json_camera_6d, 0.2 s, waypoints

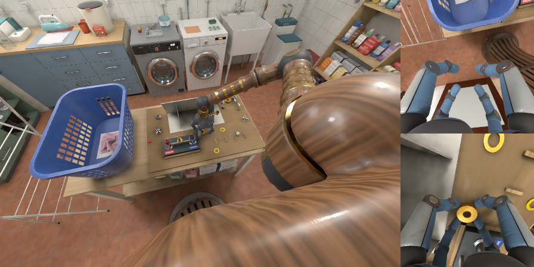R 16 -17 961, 0 52 85, -29 82 -50, 54, tips 0 -37 179, 37 0 179, 0 37 179, -38 0 179. L -587 163 296, 0 52 85, 67 -63 39, 60, tips 0 40 178, 40 0 178, 0 -40 179, -40 0 178. Base. Head -28 58. Camera 1645, 0 -52 -85
{"right": {"position": [0.016, -0.017, 0.961], "rotation": [0.957, 0.248, -0.151, -0.290, 0.816, -0.499], "gripper": 0.054, "thumb": [0.000, -0.037, 0.179], "index": [0.037, 0.000, 0.179], "middle": [0.000, 0.037, 0.179], "ring": [-0.038, 0.000, 0.179]}, "left": {"position": [-0.587, 0.163, 0.296], "rotation": [-0.741, -0.572, 0.352, 0.672, -0.632, 0.387], "gripper": 0.060, "thumb": [0.000, 0.040, 0.178], "index": [0.040, 0.000, 0.178], "middle": [0.000, -0.040, 0.179], "ring": [-0.040, 0.000, 0.178]}, "base": [0.000, 0.000, 0.000], "head": [-0.489, 1.016]}

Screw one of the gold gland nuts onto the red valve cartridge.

{"right": {"position": [0.017, -0.017, 0.960], "rotation": [0.957, 0.248, -0.151, -0.290, 0.816, -0.499], "gripper": 0.046, "thumb": [0.000, -0.029, 0.179], "index": [0.028, 0.000, 0.179], "middle": [0.000, 0.037, 0.178], "ring": [-0.038, 0.000, 0.179]}, "left": {"position": [-0.587, 0.163, 0.296], "rotation": [-0.735, -0.577, 0.356, 0.678, -0.624, 0.388], "gripper": 0.060, "thumb": [0.000, 0.039, 0.179], "index": [0.041, 0.000, 0.179], "middle": [0.000, -0.040, 0.178], "ring": [-0.041, 0.000, 0.179]}, "base": [0.000, 0.000, 0.000], "head": [-0.480, 1.017]}
